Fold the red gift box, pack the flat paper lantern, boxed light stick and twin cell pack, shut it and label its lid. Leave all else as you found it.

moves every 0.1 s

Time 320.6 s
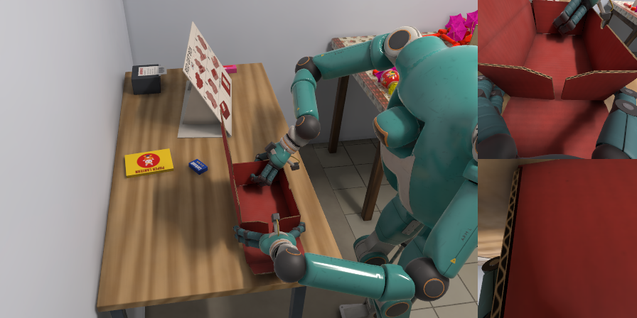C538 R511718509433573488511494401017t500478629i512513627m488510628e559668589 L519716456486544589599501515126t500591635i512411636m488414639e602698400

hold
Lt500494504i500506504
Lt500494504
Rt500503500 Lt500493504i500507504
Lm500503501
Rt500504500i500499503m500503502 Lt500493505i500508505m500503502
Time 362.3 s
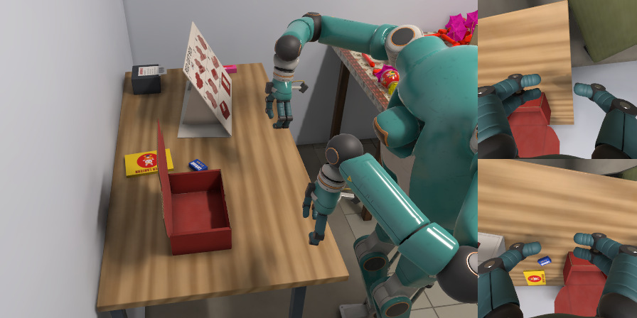C538 R528682531489599490532494405045t500468630i512530631m488530631e560637605 L541684427482598507493506400045t500532629i512470631m488469630e595648366

hold
hold
hold
R500500500
L501500500
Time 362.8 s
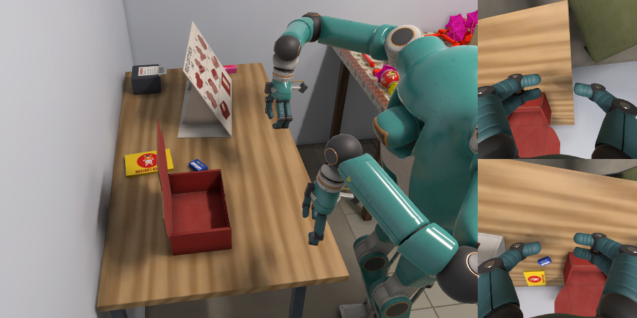C538 R527682531489599490531494405045t500468630i512530631m488530631e560637605 L541684427482598507493506400045t500532629i512470631m488469630e595648366

R500499499
hold
hold
hold
B502499500
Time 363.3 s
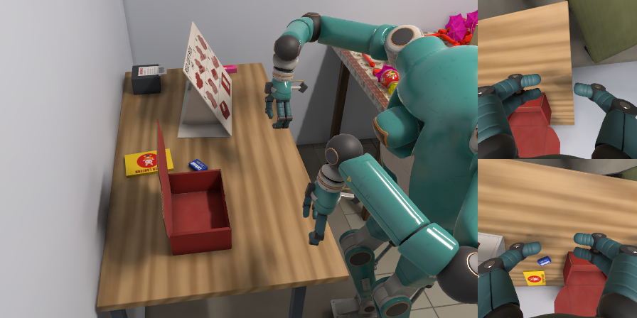C538 R527681530489599490531494405045t500468630i512530631m488530631e560637605 L541684427482598507493506400045t500532629i512470631m488469630e595648366

B510497500
B523494501
R496502501 B537491502
B547489502
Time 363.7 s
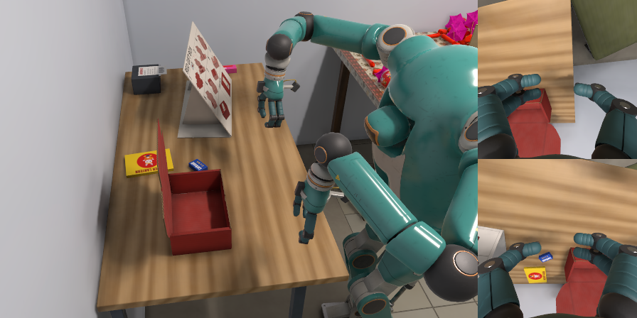C538 R519681531489599490532494405045t500468630i512530631m488530631e550637606 L533683428482598507494506400045t500532629i512470631m488469630e586648367

B555487502
B558485503
B558485503
B554486502
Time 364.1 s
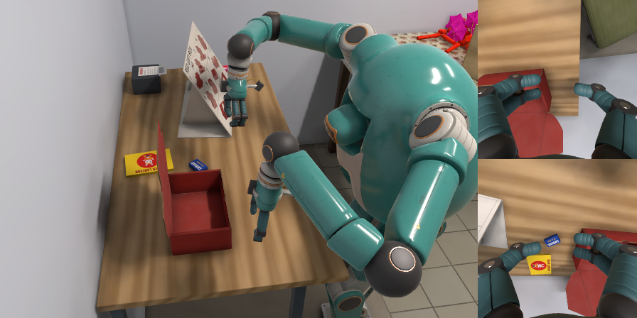C538 R492681533489599490532494406045t500468630i512530631m488530631e524637608 L507684430482598507494506400045t500532629i512470631m488469630e562648370

L500500500 B547488502
B538491502
B526494501
R503499499500500500500 B512497500
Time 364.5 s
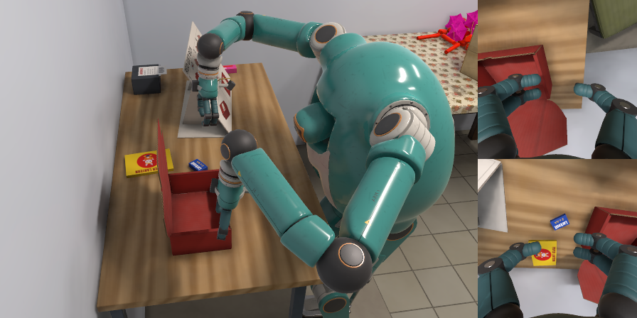C538 R474682535490599490533494406045t500468630i512530631m488530631e506637610 L489684432482598507495506400045t500532629i512470631m488469630e544648371

hold
R504498500
hold
hold
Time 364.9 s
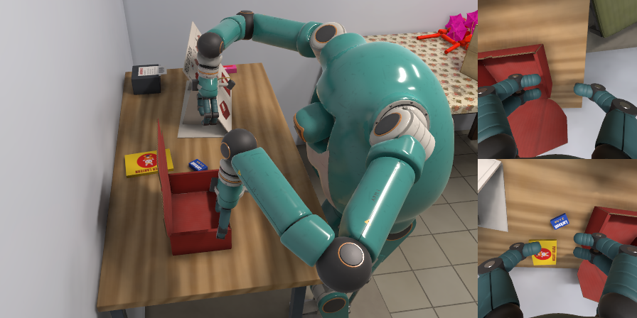C538 R475681535489599490533494406045t500468630i512530631m488530631e505637610 L490684432482598507495506400045t500532629i512470631m488469630e544648371

hold
hold
hold
hold
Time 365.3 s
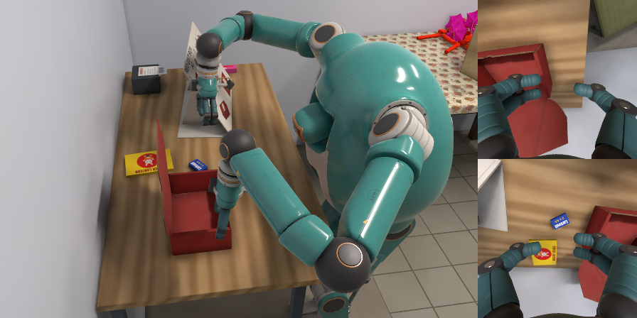C538 R474681535490599490533494406045t500468630i512530631m488530631e505637610 L489684432482598507495506400045t500532629i512470631m488469630e544648371

hold
hold
Re501485502
Re501472503
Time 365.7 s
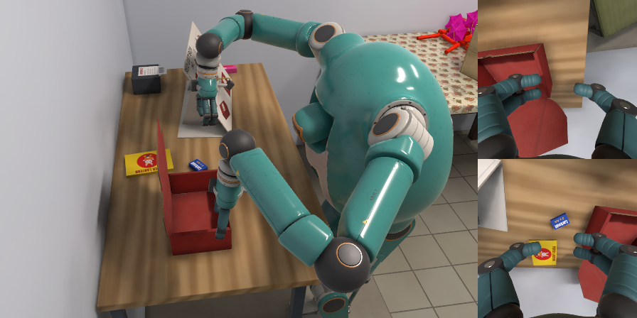C538 R474682535490599490533494406045t500468630i512530631m488530631e505634610 L489684432482598507495506400045t500532629i512470631m488469630e544648371

Re502470502
R500500500e502473501
Re503473500
Re502475499
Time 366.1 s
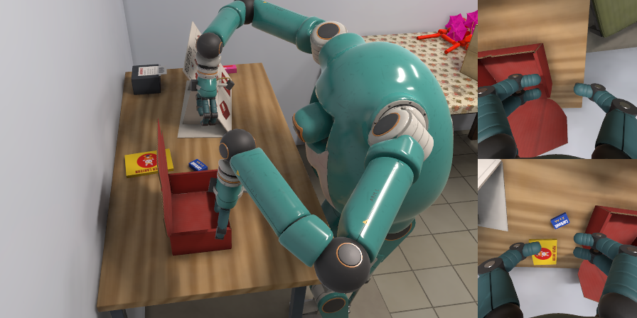C538 R474682535490599490533494406045t500468630i512530631m488530631e506622610 L489684432482598507495506400045t500532629i512470631m488469630e544648371

Re503474498
Re502477497
Re503476496
R500501501e502478494
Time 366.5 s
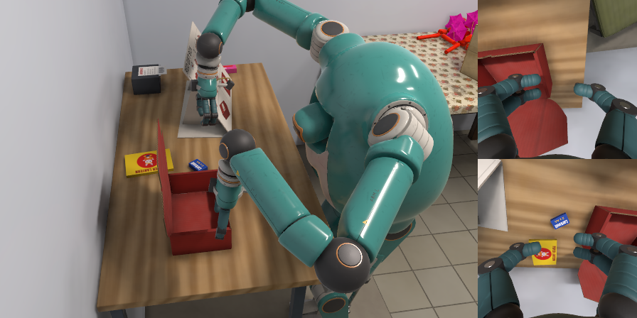C538 R474682535490599490532493406045t500468630i512530631m488530631e507612609 L489684432482598507495506400045t500532629i512470631m488469630e544648371

R499498500500499501500e503477494
Re502479493
Re502479492
Re503478492
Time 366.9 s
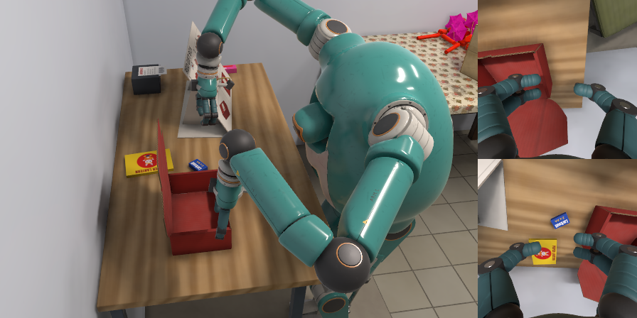C538 R474681535489599490533494406045t500468630i512530631m488530631e508602606 L489684432482598507495506400045t500532629i512470631m488469630e544648371

Re503477490
R500499501e504477490
Re503483492
hold
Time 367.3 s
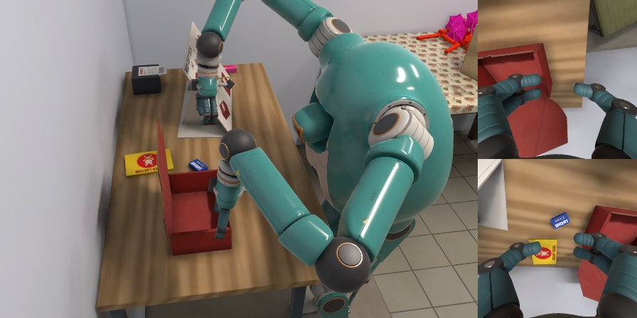C538 R474681535489599489533493406045t500468630i512530631m488530631e510593602 L489684432482598507495506400045t500532629i512470631m488469630e544648371

hold
hold
R495501501500506499500
R489503503500513498500
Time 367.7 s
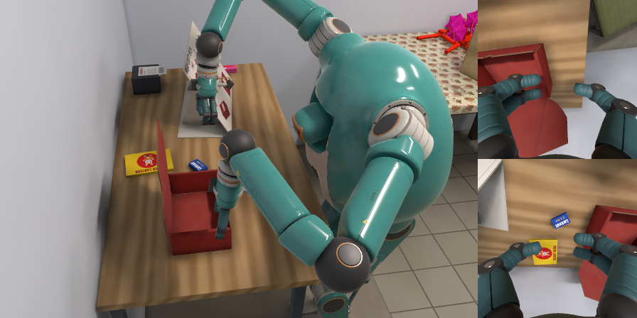C538 R473681535490599490529493405045t500468630i512530631m488530631e509593602 L489684432482598507495506400045t500532629i512470631m488469630e544648371

R483505504501520498500
R479507505501526497500
R478507506500528497500e491500487
R477507506500528497500
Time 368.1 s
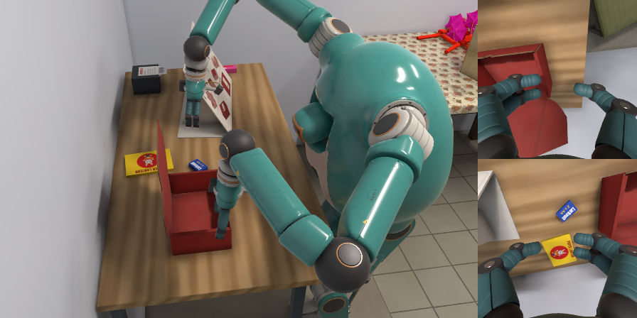C538 R465684537491599494493493400045t500468630i512530631m488530631e506594597 L489684432482598507495506400045t500532629i512470631m488469630e544648371

R477506506500528497500
R477507506501529497500
R477508506501528497500
R477508506500528497500e490505486
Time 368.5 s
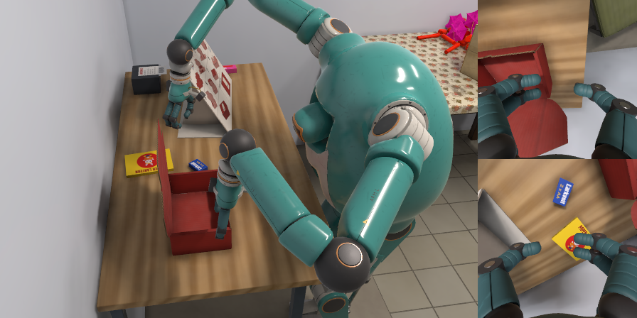C538 R455687540495600498452496412045t500468630i512530631m488530631e501596592 L489684432482598507495506400045t500532629i512470631m488469630e544648371

R477507506500528498500
R477507504501528498500
R476509499500528498500
R476512494500528499500
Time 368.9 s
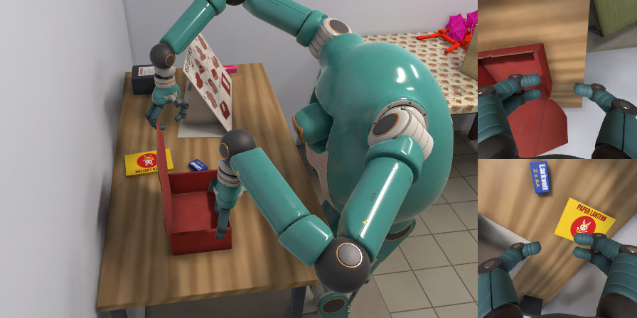C538 R444691541499600500420499441045t500468630i512530631m488530631e496600585 L489684432482598507495506400045t500532629i512470631m488469630e544648371

R477515489500526500500
R479520486500522500500e487517473
R481525487500516500500e488520474
R485526490500511501500e490521480
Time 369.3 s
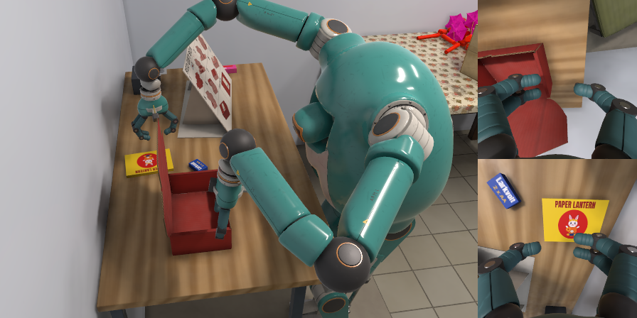C538 R435699536501600500404501470045t500468630i512530631m488530631e490608573 L489684432482598507495506400045t500532629i512470631m488469630e544648371

R492519495500506501500e494515490
Re499504497
R500500500
hold
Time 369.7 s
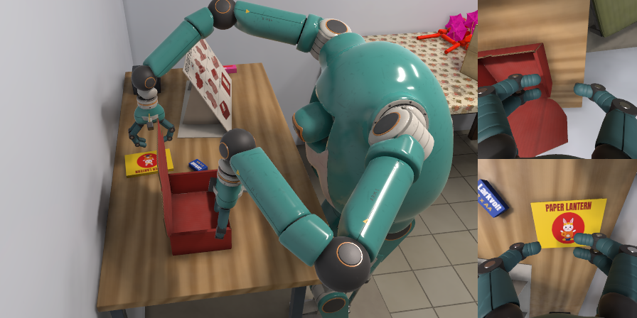C538 R433704534500600500403500476045t500468630i512530631m488530631e489612571 L489683432482598507495506400045t500532629i512470631m488469630e544648372

hold
hold
R499499501
hold
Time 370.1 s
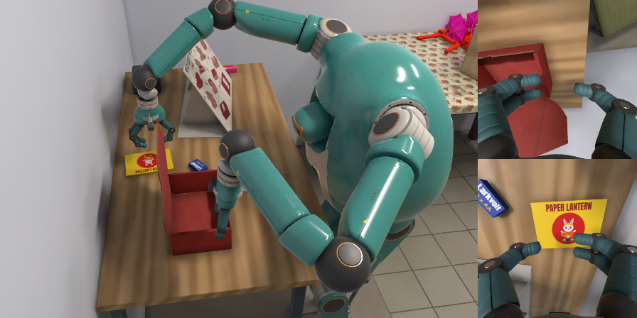C538 R433704534500600500403500476045t500468630i512530631m488530631e489612571 L489684432482598507495506400045t500532629i512470631m488469630e544648371

R500499500
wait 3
Rt500497501i500503502m500503502
Rt500484507i500520509m500520509
Rt500457508i500547509m500546509
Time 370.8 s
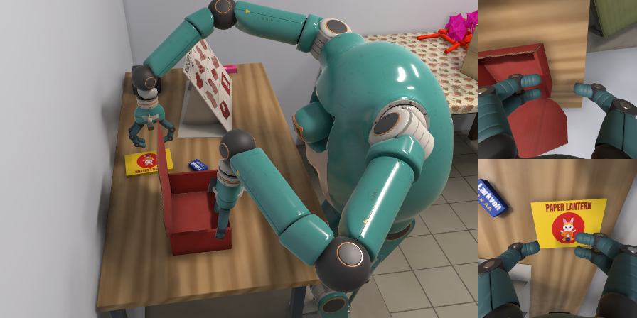C538 R433704535500600500403500476056t500463633i512536635m488536635e489612571 L489684432482598507495506400045t500532629i512470631m488469630e544648372

Rt500442498i500561497m500561497
Rt500451489i500550488m500550488
Rt500471488
Rt500487492
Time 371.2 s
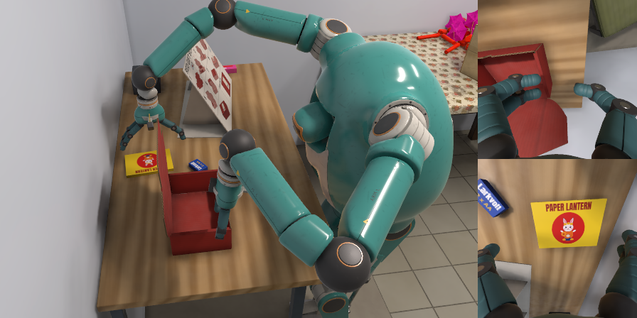C538 R433704535500600500403500476126t500403629i512599631m488599631e489612571 L489684432482598507495506400045t500532629i512470631m488469630e544648372

hold
hold
R497504498t500504504i500495503m500494504
R494509496
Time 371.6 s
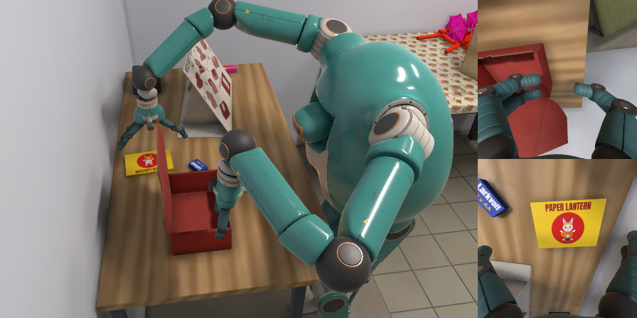C538 R432704534500600500403500476126t500399627i512600630m488599631e488613570 L489684432482598507495506400045t500532629i512470631m488469630e544648372

R491516494t500505504i500495503m500494503
R488519493t500506505i500495503m500496502
R491522494t500504502i500498501m500499500
R495523496t500509506i500494504m500495504
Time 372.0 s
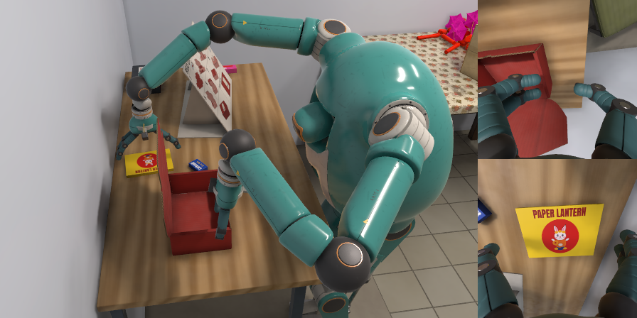C538 R428712532500600500403500476126t500406632i512594634m488593634e486622565 L489684432482598507495506400045t500532629i512470631m488469630e544648371

R497520498t500501501i500499500m500498501
R499516500t500505503i500496502m500495503
R500513501t500497499i500500499m500501499e499507496
R500511500e499505496
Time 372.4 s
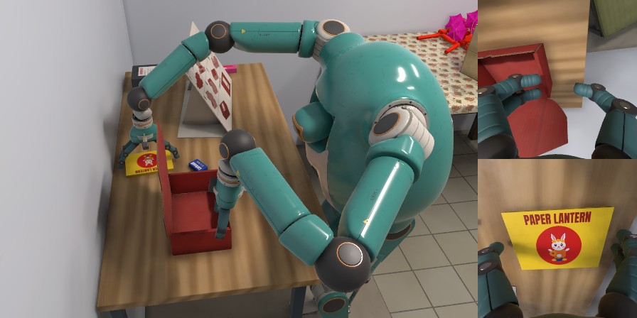C538 R427720531500600500403500476126t500410635i512591635m488589636e486627562 L489684432482598507495506400045t500532629i512470631m488469630e544648371

hold
hold
Ri500501500
hold
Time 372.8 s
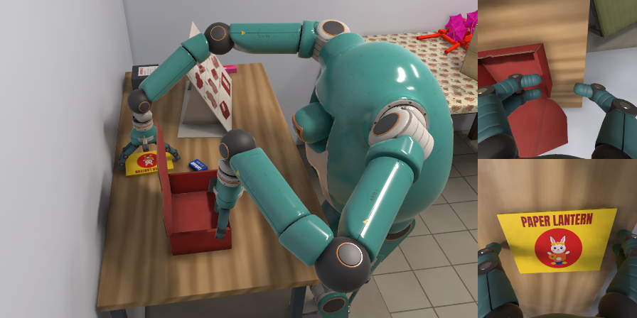C538 R427721531500600500403500476126t500407634i512592635m488591635e486628562 L489684432482598507495506400045t500532629i512470631m488469630e544648371

hold
hold
Rt500511508i500492506m500492506
Rt500515510i500488508m500488508
Rt500511507i500487509m500488509
